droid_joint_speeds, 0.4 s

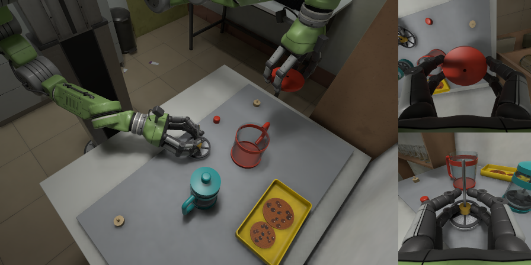R joints -10 -39 65 75 58 -42 54, 581 3 64, 78 58 -24, 60 -80 0, 9, tips 18 -13 146, 18 12 145, -18 18 147, -18 -17 147. L joints 3 61 42 14 70 -159 -39, 673 233 214, 0 0 -100, 26 97 0, 74, tips 18 46 147, 18 -44 147, -18 -46 147, -18 45 147. Torso joints 683. Base. Camera 825 -265 600, -39 44 -81, 71 70 4

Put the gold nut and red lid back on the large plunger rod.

[0.00, 0.00, 0.00, 0.00, 0.00, 0.00, 0.00, 0.75, 0.000, -0.029, 0.003, 0.000, 0.032, 0.005, 0.000, 0.033, 0.005, 0.000, -0.036, 0.005, 0.00, 0.00, 0.00, 0.00, 0.00, 0.00, 0.00, 0.53, 0.000, 0.000, 0.000, 0.000, 0.000, -0.002, 0.000, 0.000, 0.000, 0.000, 0.000, 0.000, 0.000, 0.000, 0.000, 0.000]
